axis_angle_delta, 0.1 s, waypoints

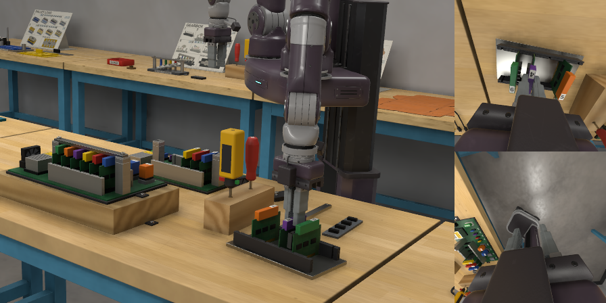R 156 -476 1129, 0 0 -100, -75 -66 0, 40. L 194 575 948, 0 0 -100, 56 -83 0, 11. Base. Camera 624 1849 1415, -21 -95 -24, -98 21 4

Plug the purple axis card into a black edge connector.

right position: 0.0 -0.1 0.0; rotation: 0.15 0.16 0.98 0.8
left position: 0.0 0.0 5.0; rotation: 0.97 0.04 0.23 0.1; gripper: 0.0
base: 0.0 0.0 0.0
